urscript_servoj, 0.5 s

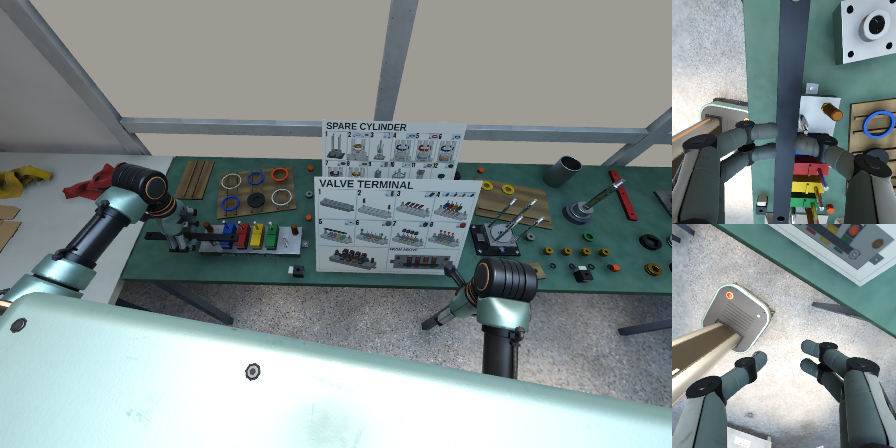R joints -18 0 127 0 -110 50, 303 -232 123, 0 0 -100, 64 -77 0, 36, tips 0 -27 145, 12 27 147, -12 26 147. L joints -6 48 101 48 -91 -164, 386 461 125, -1 0 -100, 99 14 -1, 14, tips 0 18 129, 12 -13 131, -12 -13 131. Torso joints 893. Base. Camera 110 19 788, 50 8 -86, 17 -99 1
servoj([-0.3105, -0.0034, 2.2238, 0.0014, -1.9173, 0.8765]) # right
rq_move(182) # right
set_thumb([0.000, -0.027, 0.145]) # right
set_index([0.012, 0.027, 0.147]) # right
set_middle([-0.012, 0.026, 0.147]) # right
servoj([-0.1130, 0.8409, 1.7575, 0.8295, -1.5940, -2.8590]) # left
rq_move(227) # left
set_thumb([0.000, 0.018, 0.129]) # left
set_index([0.012, -0.013, 0.131]) # left
set_middle([-0.012, -0.013, 0.131]) # left
set_torso([0.893])
set_base([0.000, 0.000, 0.0000])

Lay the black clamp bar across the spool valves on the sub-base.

servoj([-0.3230, -0.0206, 2.2390, -0.0175, -1.9167, 0.8643]) # right
set_thumb([0.000, -0.027, 0.146]) # right
set_index([0.012, 0.026, 0.147]) # right
servoj([-0.1322, 0.8665, 1.7668, 0.8536, -1.5737, -2.8490]) # left
rq_move(255) # left
set_thumb([0.000, -0.005, 0.113]) # left
set_index([0.012, 0.007, 0.117]) # left
set_middle([-0.012, 0.007, 0.118]) # left
set_base([0.105, -0.062, -0.0001])
